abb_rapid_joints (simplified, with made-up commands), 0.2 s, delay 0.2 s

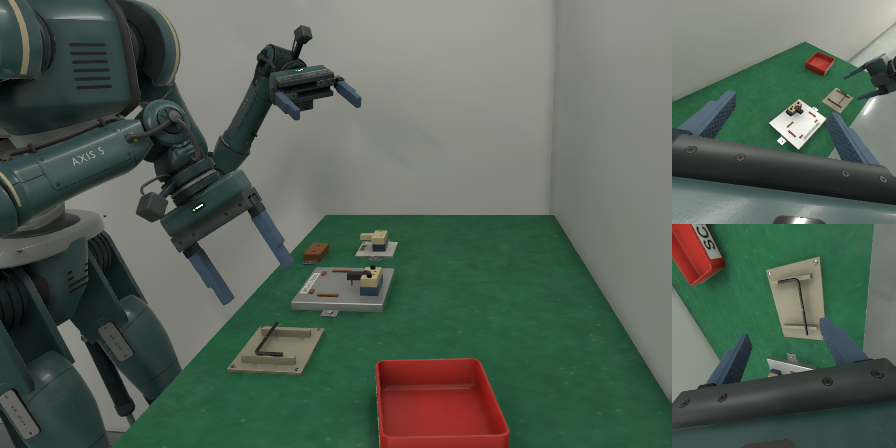R joints 26 53 -46 134 30 -89 -30, 405 -213 96, 51 0 -86, -86 0 -51, 83. L joints 9 28 13 135 -107 80 -25, 421 184 279, 60 -70 -38, -79 -61 -11, 110. Torso joints 416. Base. Camera 654 -930 336, -19 95 -23, 98 19 -4
T_ROB_R: MoveAbsJ [25.7,52.5,-45.6,134.0,29.5,-88.6,-29.9], v10, fine, tool0;
T_ROB_R: g_MoveTo 83.2;
T_ROB_L: MoveAbsJ [9.1,28.2,13.2,135.4,-107.2,80.2,-25.0], v10, fine, tool0;
T_ROB_L: g_MoveTo 110.0;
Set_torso [415.8];
Set_base [0.0,0.0,0.0];

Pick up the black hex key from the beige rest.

T_ROB_R: MoveAbsJ [22.9,52.1,-47.7,131.3,25.5,-84.5,-29.7], v80, fine, tool0;
T_ROB_R: g_MoveTo 29.7;
